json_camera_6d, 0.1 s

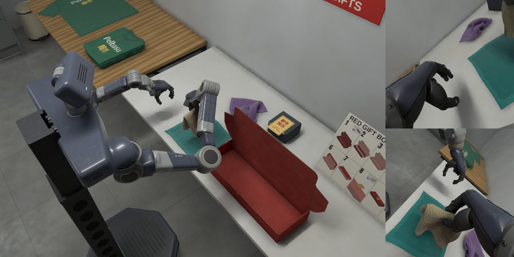R 6 -83 1658, 7 66 75, -58 -58 57, 6, tips 15 31 126, 24 52 126, 6 53 126, -10 43 56, -22 42 51. L -141 -151 1819, 15 63 77, -80 53 -28, 50, tips 15 -14 124, 24 -80 126, 7 -80 125, -10 -41 66, -22 -39 60. Base. Camera 1382, -7 -67 -74
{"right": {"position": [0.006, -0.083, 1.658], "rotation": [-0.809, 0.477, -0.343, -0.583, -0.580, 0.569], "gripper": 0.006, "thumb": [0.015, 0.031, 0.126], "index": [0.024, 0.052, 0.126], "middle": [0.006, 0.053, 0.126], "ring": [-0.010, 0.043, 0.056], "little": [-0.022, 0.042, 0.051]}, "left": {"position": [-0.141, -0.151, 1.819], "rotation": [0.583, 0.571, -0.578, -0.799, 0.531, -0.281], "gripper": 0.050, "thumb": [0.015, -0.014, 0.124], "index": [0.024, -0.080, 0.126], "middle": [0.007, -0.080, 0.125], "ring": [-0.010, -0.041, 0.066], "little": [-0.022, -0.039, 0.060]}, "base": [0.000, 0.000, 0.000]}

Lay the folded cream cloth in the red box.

{"right": {"position": [0.005, -0.084, 1.659], "rotation": [-0.809, 0.477, -0.344, -0.583, -0.578, 0.570], "gripper": 0.000, "thumb": [0.016, 0.052, 0.119], "index": [0.021, 0.042, 0.122], "middle": [0.006, 0.044, 0.122], "ring": [-0.011, 0.042, 0.056], "little": [-0.021, 0.041, 0.052]}, "left": {"position": [-0.141, -0.152, 1.821], "rotation": [0.582, 0.568, -0.581, -0.799, 0.531, -0.281], "gripper": 0.050, "thumb": [0.015, -0.015, 0.124], "index": [0.024, -0.079, 0.126], "middle": [0.007, -0.079, 0.125], "ring": [-0.010, -0.041, 0.065], "little": [-0.021, -0.039, 0.060]}, "base": [0.001, -0.017, 0.000]}
